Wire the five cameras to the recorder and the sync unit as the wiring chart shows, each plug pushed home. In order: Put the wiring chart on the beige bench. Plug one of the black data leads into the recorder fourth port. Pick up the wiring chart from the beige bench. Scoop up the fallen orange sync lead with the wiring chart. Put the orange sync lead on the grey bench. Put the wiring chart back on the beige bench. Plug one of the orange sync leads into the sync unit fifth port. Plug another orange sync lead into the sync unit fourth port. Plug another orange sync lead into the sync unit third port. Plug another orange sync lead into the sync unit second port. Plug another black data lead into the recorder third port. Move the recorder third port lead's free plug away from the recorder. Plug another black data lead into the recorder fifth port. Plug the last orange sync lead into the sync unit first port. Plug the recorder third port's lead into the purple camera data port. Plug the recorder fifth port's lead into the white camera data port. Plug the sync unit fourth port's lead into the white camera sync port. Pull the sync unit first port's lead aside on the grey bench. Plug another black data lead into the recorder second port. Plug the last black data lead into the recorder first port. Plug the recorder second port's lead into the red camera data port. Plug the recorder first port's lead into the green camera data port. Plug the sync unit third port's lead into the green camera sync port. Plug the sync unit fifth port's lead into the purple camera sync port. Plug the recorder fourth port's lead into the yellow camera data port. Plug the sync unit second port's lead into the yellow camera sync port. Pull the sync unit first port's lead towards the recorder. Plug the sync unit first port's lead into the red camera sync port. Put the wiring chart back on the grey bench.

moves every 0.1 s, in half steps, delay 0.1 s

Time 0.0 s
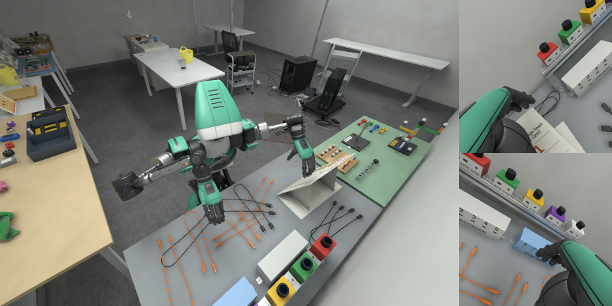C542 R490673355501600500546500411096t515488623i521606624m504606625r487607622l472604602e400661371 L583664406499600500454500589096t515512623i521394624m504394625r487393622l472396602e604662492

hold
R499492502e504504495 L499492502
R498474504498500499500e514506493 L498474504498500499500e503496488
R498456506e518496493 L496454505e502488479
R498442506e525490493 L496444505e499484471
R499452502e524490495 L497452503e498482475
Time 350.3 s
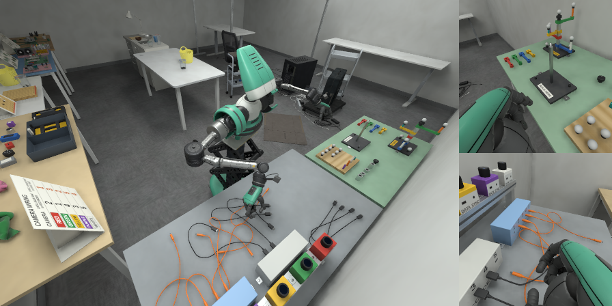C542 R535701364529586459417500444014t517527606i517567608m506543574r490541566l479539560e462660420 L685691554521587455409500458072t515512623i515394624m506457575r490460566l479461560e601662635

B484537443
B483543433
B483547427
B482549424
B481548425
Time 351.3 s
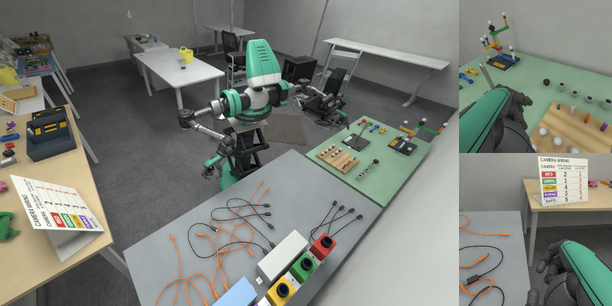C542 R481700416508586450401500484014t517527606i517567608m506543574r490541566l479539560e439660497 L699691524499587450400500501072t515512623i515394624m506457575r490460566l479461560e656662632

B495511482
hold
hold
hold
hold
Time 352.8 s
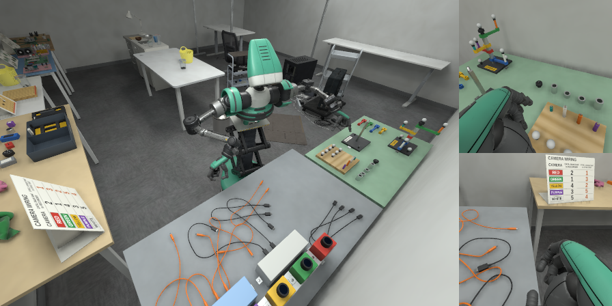C542 R493703412512587451403500477017t517524606i517569608m506543574r490541566l479539560e447672498 L699691520497587450400500506072t515512623i515394624m506457575r490460566l479461560e664662629

R594528443497478501500
R594530443497478501500e570530455
R592534443498478499500
R592536443498478499500
R590540444498478499500
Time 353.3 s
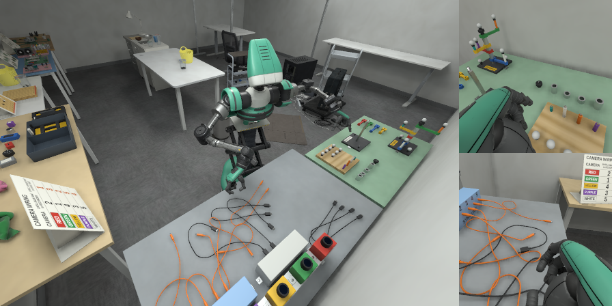C542 R517710397521587454409500459017t517524606i517569608m506543574r490541566l479539560e465682486 L699691520497587450400500506072t515512623i515394624m506457575r490460566l479461560e664662629

R590542444498478499500
R587546445500478500500
R587548445500478500500e576508477
R585552446498478499500e577504481
R582556447498476499500
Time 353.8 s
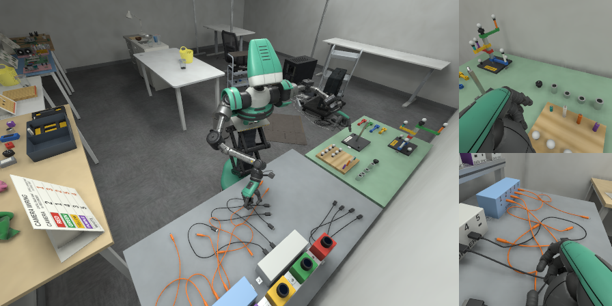C542 R540722384529587460418500443017t517524606i517569608m506543574r490541566l479539560e484687479 L699691520497587450400500506072t515512623i515394624m506457575r490460566l479461560e664662629

R573558452498476499500
R564558459498478499500
R550550468498486499500
R536540476
R519524486
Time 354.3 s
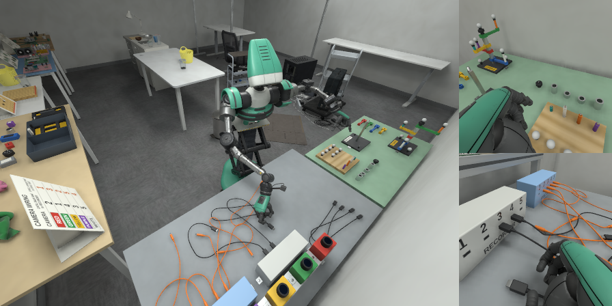C542 R556736374535587465429500430017t517524606i517569608m506543574r490541566l479539560e504687476 L699691520497587450400500506072t515512623i515394624m506457575r490460566l479461560e664662629

hold
hold
hold
hold
hold
R501504498
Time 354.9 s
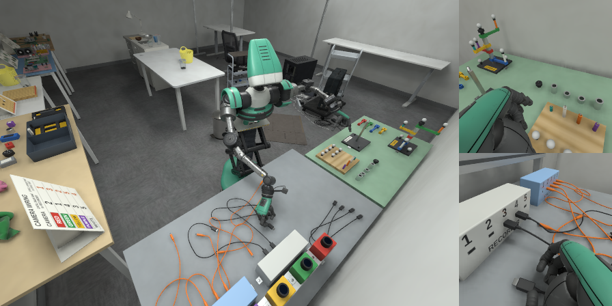C542 R558738372535587464429500430017t517524606i517569608m506543574r490541566l479539560e509687477 L699691520497587450400500506072t515512623i515394624m506457575r490460566l479461560e664662629

R502506494
R505508493
R505508493500502500500
R504510495
R506508496498502499500
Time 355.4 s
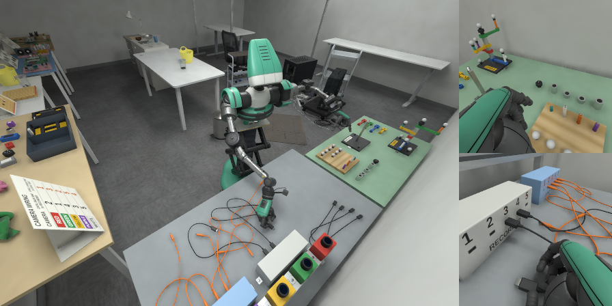C542 R559740371535587464428500430017t517524606i517569608m506543574r490541566l479539560e513686477 L699691520497587450400500506072t515512623i515394624m506457575r490460566l479461560e664662629

R504508495
R503510497
R502510496
R501512498
R501510498
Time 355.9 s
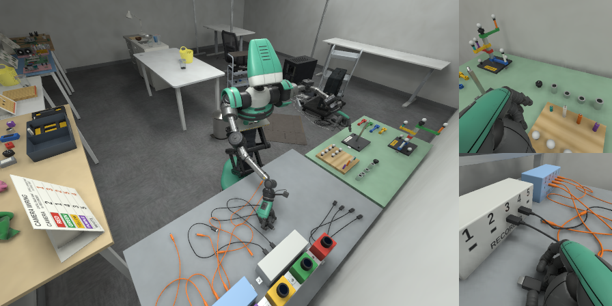C542 R560742370535586464428500431017t517524606i517569608m506543574r490541566l479539560e517685477 L699691520497587450400500506072t515512623i515394624m506457575r490460566l479461560e664662629

R498512499
R500512500
R502512501
R500512500
R499510502
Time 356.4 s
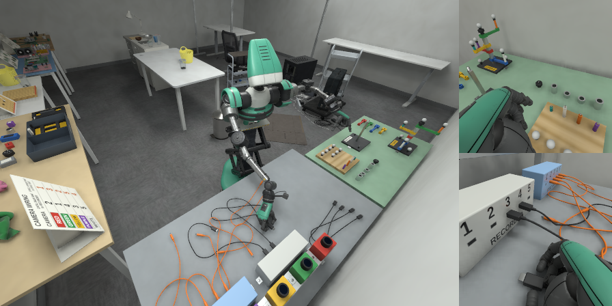C542 R560745370535586463428500431017t517524606i517569608m506543574r490541566l479539560e521685478 L699691520497587450400500506072t515512623i515394624m506457575r490460566l479461560e664662629

R499498502t500500501
hold
Rt499499501i499500500
hold
hold
R500500500
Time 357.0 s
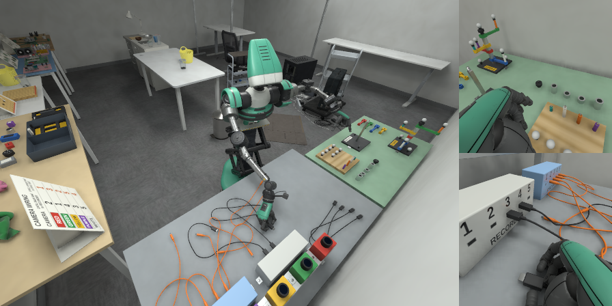C542 R560745370535586464428500431017t517524607i517569608m506543574r490541566l479539560e520685478 L699691520497587450400500506072t515512623i515394624m506457575r490460566l479461560e664662629

Rt501505500i501495500
hold
Ri501495500
Ri500495500
Ri500495500
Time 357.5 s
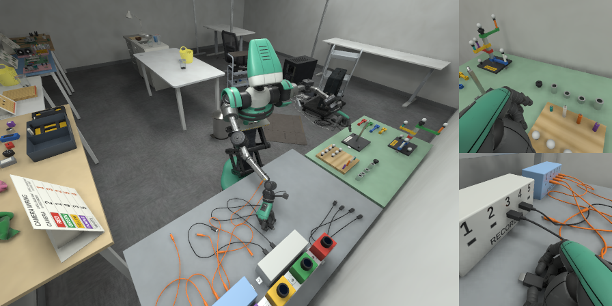C542 R560745370535586464428500431010t518529607i518564608m506543574r490541566l479539560e521685478 L699691520497587450400500506072t515512623i515394624m506457575r490460566l479461560e664662629

Rt499502500i500495500
Rt500503500i501495500
R500502500t499500499i500499499
Rt500502498i501497498m500500499r500500499l500500499
R500504500t500505497i501495497m500500497r500500497l500500497
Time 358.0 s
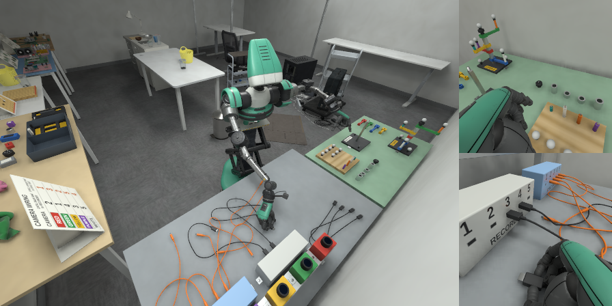C542 R560745370535586464428500431007t518530606i518560608m506543574r490541566l479539560e521685478 L699691520497587450400500506072t515512623i515394624m506457575r490460566l479461560e664662629

R500504500t500507498i501494497l501500497
Rt500505498m500500497r500500497
Rm500500497r500500497l501501498
Rm500500497l500500498
R498506499m500500497r500500497l500500498
Rm500500497r500500497l500500498
